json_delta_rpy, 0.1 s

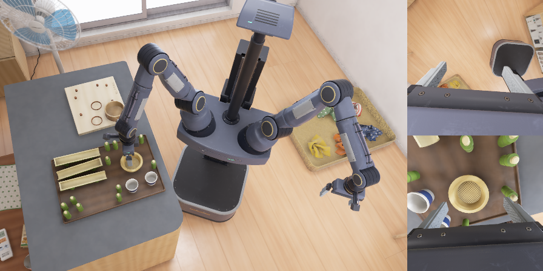R 309 -399 98, 0 -1 -100, -92 -40 0, 110. L 307 498 275, 0 0 -100, 0 -100 0, 110. Camera 938 -37 1509, -51 -4 -86, -27 95 12

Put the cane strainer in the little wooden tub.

{"right": {"position": {"x": 3.1, "y": 2.4, "z": -10.2}}}
